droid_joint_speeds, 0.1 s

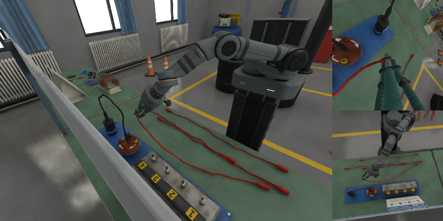R joints -50 87 67 58 -59 36 -12, 604 -359 153, 18 -62 -76, 1 -77 63, 20. Torso joints 805. Base. Camera 938 231 619, -55 -61 -57, -71 70 -7

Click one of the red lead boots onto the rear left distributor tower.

[-0.18, 0.10, -0.03, -0.12, 0.21, 0.10, 0.50, 1.00, 0.000, 0.000, 0.000, 0.00]
